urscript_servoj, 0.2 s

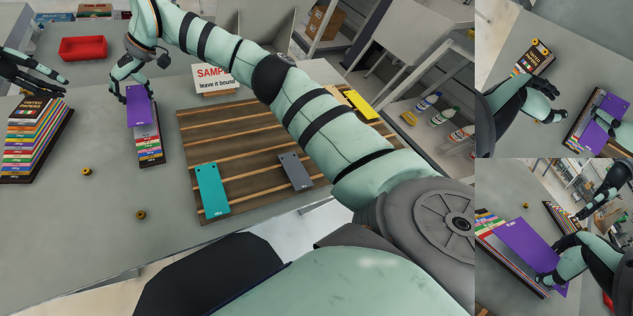R joints 93 26 -55 53 -104 85 111, 620 28 81, -2 1 -100, 8 100 0, 54, tips 15 5 104, 18 72 106, 3 71 106. L joints 130 51 -128 69 -57 77 -112, 621 161 148, -18 -70 -69, -33 -62 72, 30, tips 13 -18 104, 20 -60 106, 5 -61 105. Torso joints 178. Base. Head -26 49. Camera 171 -33 427, 42 -29 -86, -42 -90 9
servoj([1.6204, 0.4513, -0.9667, 0.9261, -1.8183, 1.4831, 1.9426]) # right
rq_move(86) # right
set_thumb([0.015, 0.005, 0.104]) # right
set_index([0.018, 0.072, 0.106]) # right
set_middle([0.003, 0.071, 0.106]) # right
servoj([2.2681, 0.8911, -2.2303, 1.2092, -1.0019, 1.3448, -1.9461]) # left
rq_move(160) # left
set_thumb([0.013, -0.018, 0.104]) # left
set_index([0.020, -0.060, 0.106]) # left
set_middle([0.005, -0.061, 0.105]) # left
set_torso([0.178])
set_base([0.000, 0.000, 0.0000])
set_head([-0.4492, 0.8516])

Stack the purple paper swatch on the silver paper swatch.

servoj([1.6139, 0.4474, -0.9679, 0.9233, -1.8186, 1.4763, 1.9409]) # right
rq_move(132) # right
set_thumb([0.015, 0.016, 0.104]) # right
set_index([0.018, 0.069, 0.106]) # right
set_middle([0.004, 0.064, 0.105]) # right
set_thumb([0.013, -0.017, 0.105]) # left
set_index([0.020, -0.061, 0.106]) # left
